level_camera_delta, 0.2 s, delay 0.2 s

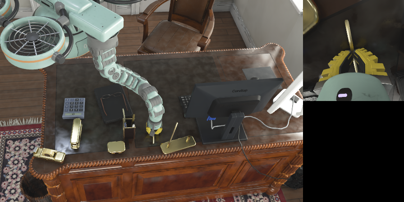R 129 1491 944, 1 100 0, -100 1 2, 4. Camera 1503, 6 79 61, 100 -8 0

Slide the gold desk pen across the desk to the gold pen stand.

R483502426499512500498
